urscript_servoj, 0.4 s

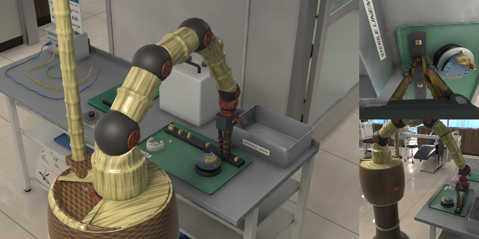R joints -28 50 28 70 0 33 -83, 618 309 44, 0 0 -100, -94 -35 0, 17. Torso joints 418. Base. Camera -417 -1181 1355, 41 74 -54, 88 -48 0
servoj([-0.4824, 0.8747, 0.4800, 1.2134, -0.0009, 0.5705, -1.4484])
rq_move(222)
set_torso([0.418])
set_base([0.000, 0.000, 0.0000])

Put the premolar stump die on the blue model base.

servoj([-0.4826, 0.8317, 0.4782, 1.2396, 0.0003, 0.5888, -1.4489])
rq_move(236)
